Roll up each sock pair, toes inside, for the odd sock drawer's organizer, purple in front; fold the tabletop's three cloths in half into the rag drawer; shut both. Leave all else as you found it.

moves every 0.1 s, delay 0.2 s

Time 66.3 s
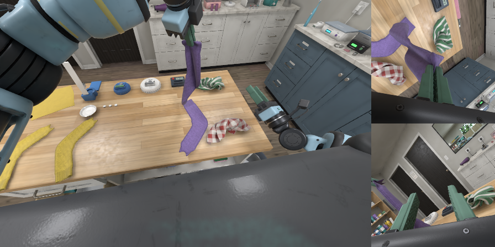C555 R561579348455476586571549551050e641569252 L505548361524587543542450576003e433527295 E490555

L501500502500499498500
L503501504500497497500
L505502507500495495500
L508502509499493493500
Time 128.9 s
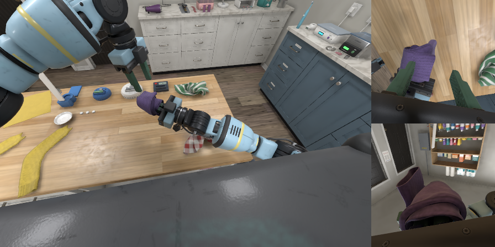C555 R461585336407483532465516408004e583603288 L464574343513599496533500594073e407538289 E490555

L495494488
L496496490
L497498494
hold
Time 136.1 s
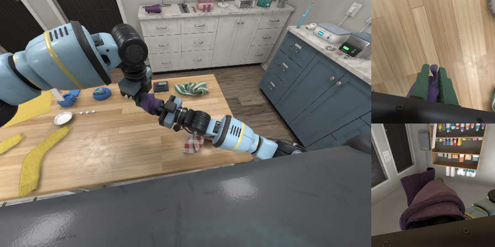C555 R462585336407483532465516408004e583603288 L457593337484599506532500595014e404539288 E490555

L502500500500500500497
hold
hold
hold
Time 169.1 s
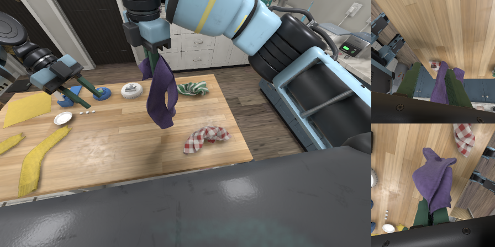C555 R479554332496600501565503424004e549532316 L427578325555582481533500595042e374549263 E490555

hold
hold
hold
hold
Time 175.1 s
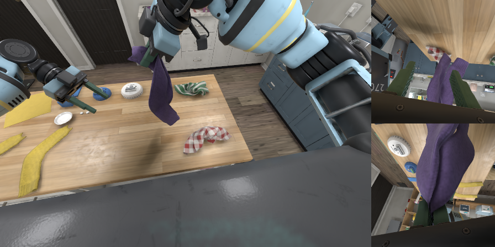C555 R471547334434573518512534407004e576542317 L428585329576562480526499596059e375558264 E490555

R494488502499503516500 L500505503499499494500
R495488501498503516500 L501505503498499494500
R494487500498502515500e498529497 L501504503498499494505
R494487500498502515500e485543496 L500504502498499494500
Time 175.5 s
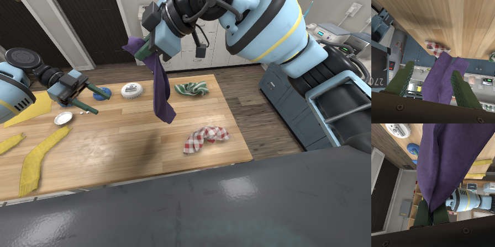C555 R469543335422559520501533406004e579547317 L428587330581556480524499597062e376560264 E490555

R493488501497503515500e479548494 L500505502499498495500
R493487501496503515500e476544492 L500504502499498496500
R493484499496502515500e475537491 L500502501499499496500
R494485499496501514500e475532489 L501503501499500497500
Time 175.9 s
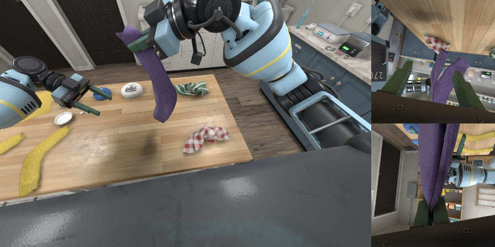C555 R466536335410538521490528405004e572567314 L428589331586547481522499598067e378563264 E490555

R494487499496501513500e476527489 L501503501499500497503
R495490500496501510500e482519491 L500500501
R497494500497501506500e488512494 L499501501
Re494505497 L500500501
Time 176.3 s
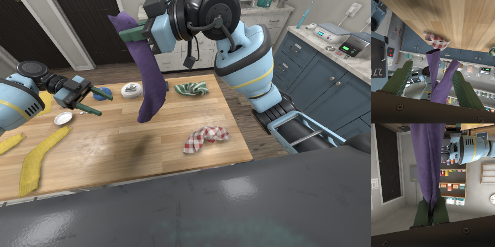C555 R464530334404521521483519403004e563579310 L428590332588543481521500598070e379565265 E490555

hold
hold
hold
hold
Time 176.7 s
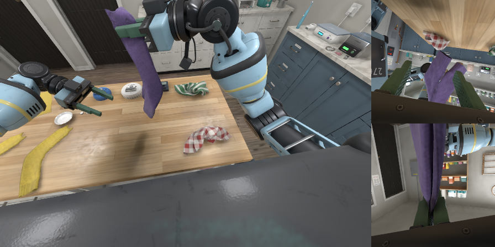C555 R463528335404518521482517403004e561580309 L428590332588543481521500598070e379565265 E490555

hold
hold
hold
hold
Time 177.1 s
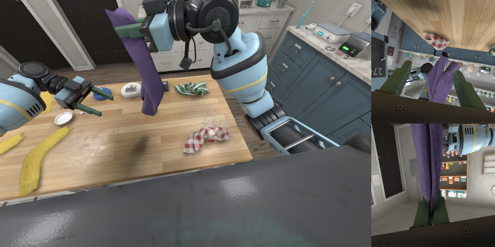C555 R463528335404518521482517403004e561580309 L428590332588543481521500598070e379565265 E490555

hold
hold
hold
hold
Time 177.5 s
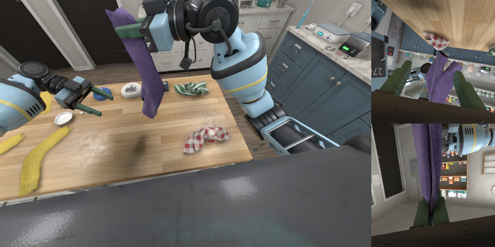C555 R463528335404518521482517403004e561580309 L428590332588543481521500598070e379565265 E490555

hold
hold
hold
hold
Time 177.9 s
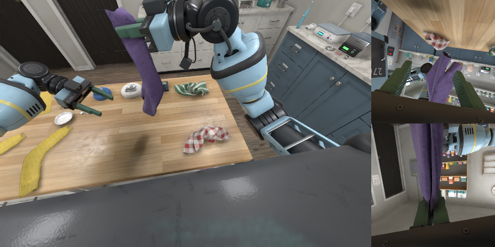C555 R463528335404518521482517403004e561580309 L428590332588543481521500598070e379565265 E490555

hold
hold
hold
hold
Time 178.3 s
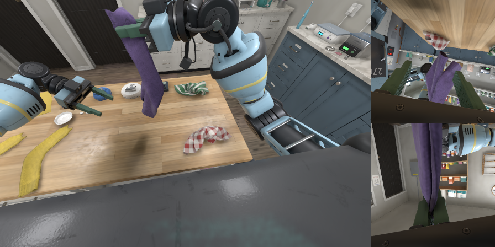C555 R463528335404518521482517403004e561580309 L428590332588543481521500598070e379565265 E490555

hold
hold
hold
hold
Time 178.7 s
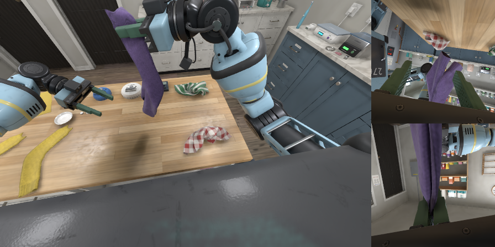C555 R463529335404518521482517403004e561580309 L428590332588543481521500598070e379565265 E490555

hold
hold
hold
hold
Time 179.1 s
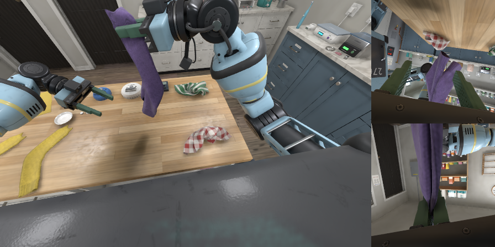C555 R463528335404518521482517403004e561580309 L428590332588543481521500598070e379565265 E490555

hold
hold
hold
hold
hold
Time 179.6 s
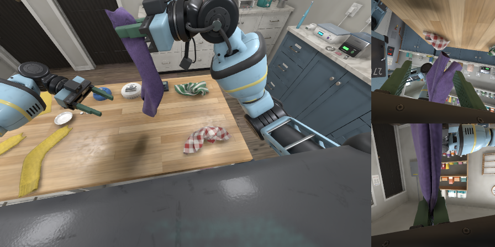C555 R463528335404518521482517403004e561580309 L428590332588543481521500598070e379565265 E490555

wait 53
L506499503500501499504
L513499508499502498514
L524498515499505497500
L532498520499507496509
L537498520499507496500e537496533
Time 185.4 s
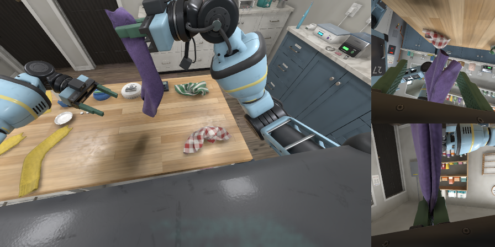C555 R463528335404518521482517403004e561580309 L434590335589540477525500597084e384565271 E490555

L537499517499506496500e536495528
L532502509499504497500
L525504502500502499500
L517505499500501500500
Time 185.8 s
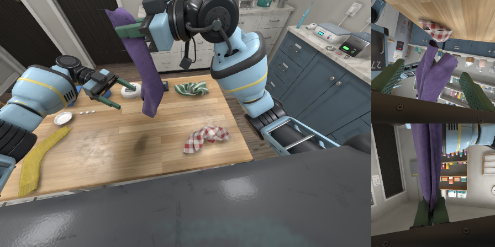C555 R463528334404518521482517403004e561580309 L449589342588534468534500594093e399564282 E490555

L511504498500500500503
hold
hold
L500500499
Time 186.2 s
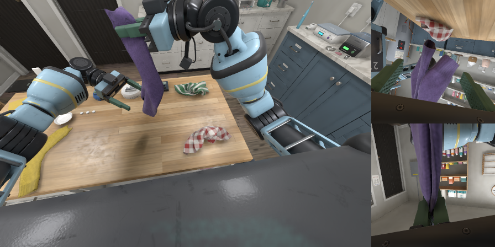C555 R463528334404518521482517403004e561580309 L454591341588534468534500594096e400566282 E490555

L500500499
hold
hold
hold
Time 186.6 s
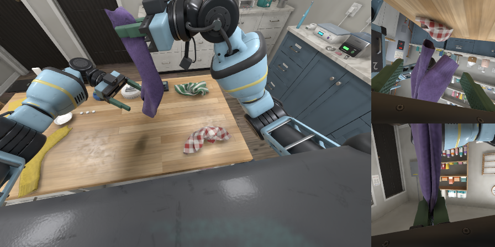C555 R463528334404518521482517403004e561580309 L454591341588534468534500594096e400566282 E490555

hold
L504502499
L508503498500500500497
L514505496
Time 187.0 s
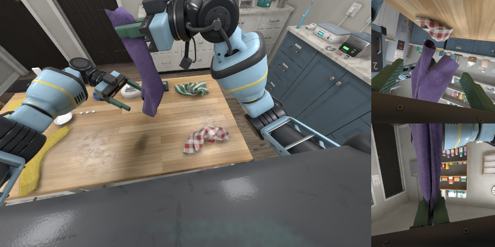C555 R463528334404518521482517403004e561580309 L454591341588534468534500594096e400566282 E490555

L517507494500500500497
L519508493
L519508494
L519508494e501505498
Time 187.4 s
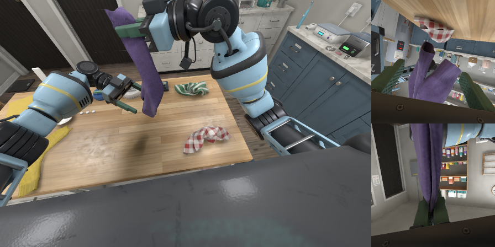C555 R463528334404518521482517403004e561580309 L462594339588535468534500594092e400570281 E490555

L519507494e501504499
L515506495500500500497
L510505496
L505502498
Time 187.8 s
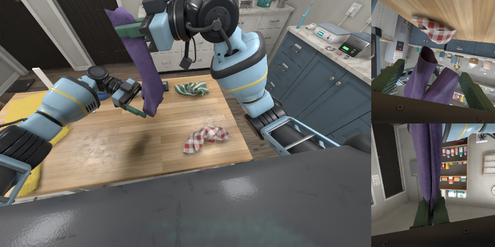C555 R463528334404518521482517403004e561580309 L470597336588535468534500594089e400572280 E490555

hold
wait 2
L500500500500500500490
hold
hold
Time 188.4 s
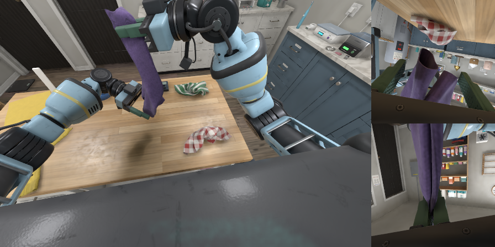C555 R463528334404518521482517403004e561580309 L471598336588534468534500594089e400573280 E490555

hold
L500499500500500500489
hold
hold
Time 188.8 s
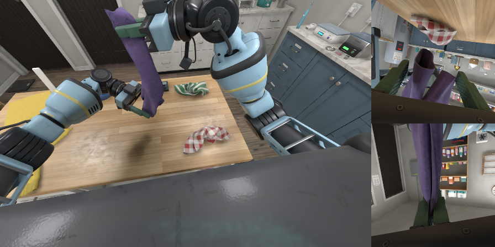C555 R463528334404518521482517403004e561580309 L471598336588534468534500594072e400573280 E490555

hold
L500500500500500500488
hold
hold
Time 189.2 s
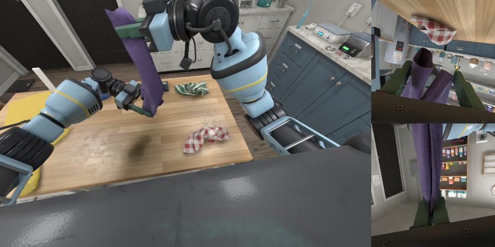C555 R463528334404518521482517403004e561580309 L471598336588534468534500594068e400573280 E490555

hold
L500500500500500500489
hold
hold
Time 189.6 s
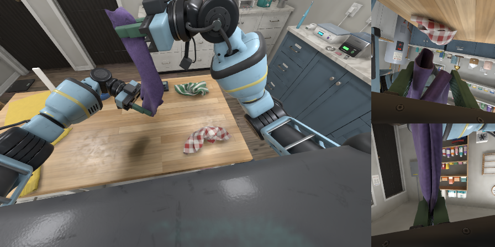C555 R463528334404518521482517403004e561580309 L471598336588534468534500594049e400573280 E490555

hold
L500500500500500500489
hold
hold
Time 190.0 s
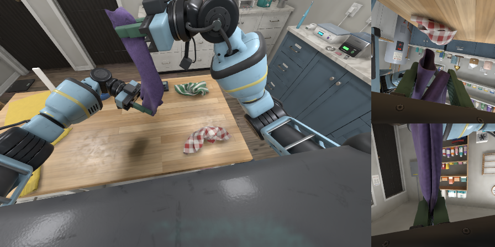C555 R463528334404518521482517403004e561580309 L471598336588534468534500594038e400573280 E490555

hold
L500500500500500500489
hold
hold
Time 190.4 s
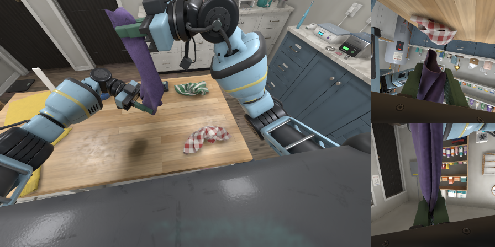C555 R463528334404518521482517403004e561580309 L471598336588534468534500594034e400573280 E490555

hold
L500500500500500500488
hold
hold
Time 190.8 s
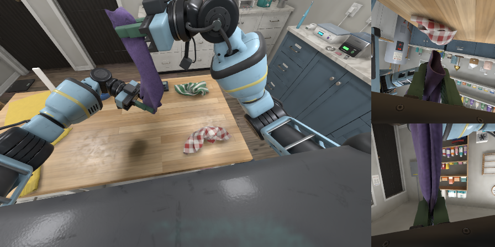C555 R463528334404518521482517403004e561580309 L471598336588534468534500594016e400573280 E490555

hold
L500500500500500500494
L500500500500500500494
hold
